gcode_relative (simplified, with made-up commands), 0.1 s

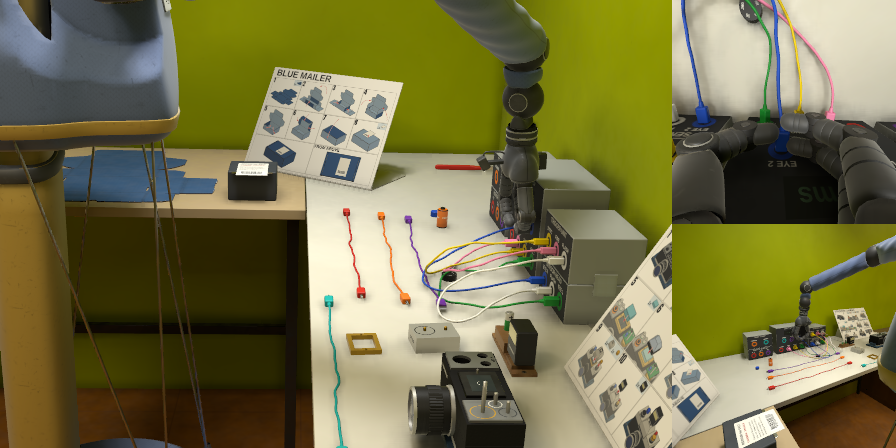R 824 -301 92, 8 6 -99, 17 98 7, 4, tips 0 -17 160, 15 5 159, -15 14 160. Base. Camera 89 -1874 640, 21 93 -31, 98 -22 3

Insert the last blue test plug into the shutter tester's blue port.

G91 G1 X0.0 Y0.0 Z0.0 A0.0 B0.0 C0.0 S0.0
M100 (thumb) 0.0 -13.0 9.0
M100 (index) 0.0 14.0 7.0
M100 (middle) 0.0 11.0 6.0
